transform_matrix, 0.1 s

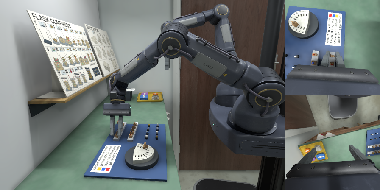R 411 -205 258, 0 0 -100, 0 100 0, 110. L 589 245 41, -5 50 -87, 99 11 0, 20. Camera 325 804 368, 24 -93 -27, -97 -23 -5
right matrix: -1.000 0.000 -0.002 0.411 0.000 1.000 0.000 -0.205 0.002 0.000 -1.000 0.258; gripper: 0.110
left matrix: -0.092 0.994 -0.052 0.589 0.862 0.106 0.496 0.245 0.499 0.001 -0.867 0.041; gripper: 0.020

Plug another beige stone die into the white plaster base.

right matrix: -1.000 0.000 -0.002 0.410 0.000 1.000 0.000 -0.205 0.002 0.000 -1.000 0.258
left matrix: -0.092 0.994 -0.053 0.589 0.862 0.106 0.496 0.245 0.499 0.000 -0.867 0.039; gripper: 0.000
